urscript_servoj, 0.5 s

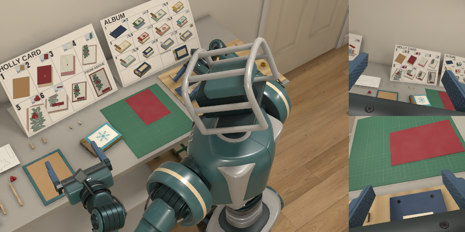R joints 14 48 0 79 -80 88 -81, 460 -357 891, 22 78 -59, 96 -26 1, 100. L joints 8 60 78 138 -76 87 18, 272 359 1326, 93 -35 -7, -35 -94 1, 110. Torso joints 413. Base. Camera -358 760 2287, 40 -52 -75, -78 -62 1
servoj([0.2504, 0.8358, 0.0052, 1.3706, -1.4012, 1.5442, -1.4156]) # right
rq_move(23) # right
servoj([0.1377, 1.0399, 1.3644, 2.4105, -1.3188, 1.5218, 0.3061]) # left
rq_move(0) # left
set_torso([0.413])
set_base([0.000, 0.000, 0.0000])

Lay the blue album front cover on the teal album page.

servoj([0.2346, 0.8731, 0.0619, 1.2898, -1.3848, 1.6020, -1.4818]) # right
